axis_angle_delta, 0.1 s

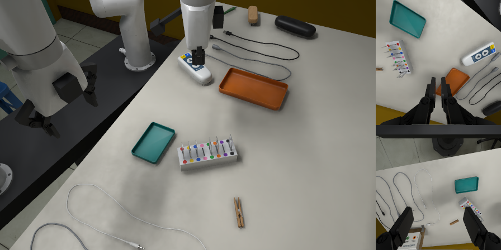R 369 -130 255, 0 0 -100, 0 100 0, 89. L 445 194 222, -1 0 -100, -62 79 1, 10. Camera 782 -278 690, -38 47 -79, 80 59 -4

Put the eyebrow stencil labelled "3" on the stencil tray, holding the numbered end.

right position: 0.0 0.0 0.0
left position: 2.1 -2.0 -0.7; rotation: 0.00 -0.03 1.00 15.5
